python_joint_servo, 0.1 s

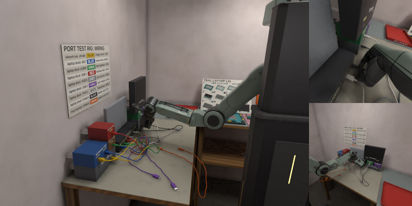R joints -81 32 69 -30 -77 89, 282 686 20, -7 37 -93, 100 1 -7, 0, tips 21 47 129, 25 65 132, 8 54 76, -13 52 68. Torso joints 614. Base. Camera -872 312 545, 94 23 -27, 24 -97 1
arm.servo_j([-1.409, 0.562, 1.200, -0.525, -1.341, 1.550])
arm.gripper.move(0.000)
arm.move_thumb(0.021, 0.047, 0.129)
arm.move_index(0.025, 0.065, 0.132)
arm.move_middle(0.008, 0.054, 0.076)
arm.move_ring(-0.013, 0.052, 0.068)
torso.move(0.614)
base.move(0.000, 0.000, 0.000)

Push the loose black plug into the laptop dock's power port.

arm.servo_j([-1.413, 0.578, 1.173, -0.526, -1.326, 1.557])
arm.move_thumb(0.026, 0.070, 0.114)
arm.move_index(0.030, 0.041, 0.115)
arm.move_middle(0.009, 0.054, 0.076)
arm.move_ring(-0.013, 0.052, 0.067)
